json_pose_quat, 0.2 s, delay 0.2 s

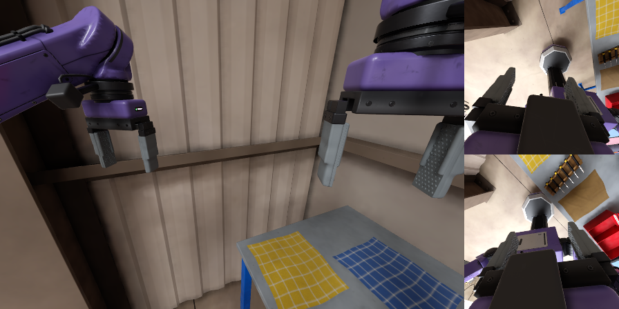R 343 -104 555, 0 0 -100, 0 -100 0, 94. L 400 296 512, 0 0 -100, 0 -100 0, 94. Base. Head 13 21. Camera 141 21 647, 91 20 -35, 22 -98 0
{"right": {"position": [0.343, -0.104, 0.555], "rotation": [0.000, -1.000, -0.001, -0.001], "gripper": 0.094}, "left": {"position": [0.400, 0.296, 0.512], "rotation": [0.001, 1.000, 0.001, 0.002], "gripper": 0.094}, "base": [0.000, 0.000, 0.000], "head": [0.220, 0.360]}

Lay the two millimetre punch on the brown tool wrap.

{"right": {"position": [0.343, -0.105, 0.555]}, "left": {"position": [0.401, 0.295, 0.513], "rotation": [0.000, 1.000, 0.000, 0.002]}, "base": [0.000, 0.000, -0.225]}
